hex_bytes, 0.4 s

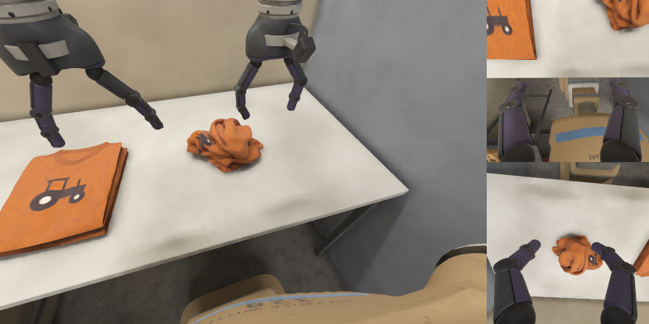R 49 204 321, 0 100 -1, -95 0 -30, 82, tips 0 -52 147, 0 46 147. L -220 190 234, 0 100 0, 95 0 30, 126, tips 0 75 146, 0 -74 147. Base. Head -18 49. Camera 1289, 0 75 66, 100 0 0

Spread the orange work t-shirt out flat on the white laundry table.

54588EA2B8008008004908007EA7F880085A7FE800800800800800800000800800800800800800800800800800800
